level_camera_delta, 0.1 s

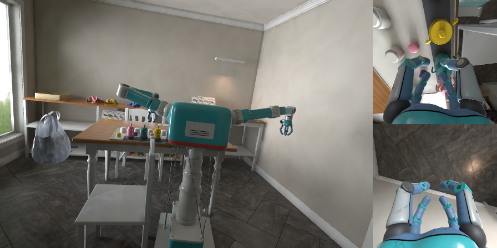R 921 316 1715, -1 100 -1, 31 1 95, 31, tips 0 -22 123, 22 0 123, 0 22 123, -22 0 123. L -263 334 1709, 0 100 0, 71 0 -70, 32, tips 0 22 123, 22 0 123, 0 -23 123, -22 0 123. Base. Camera 509, 2 19 98, 99 -12 0

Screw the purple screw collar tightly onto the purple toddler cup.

R500500500m500499500r501500500 L535510520501458500500t500500500i501500500m500500500r500500500
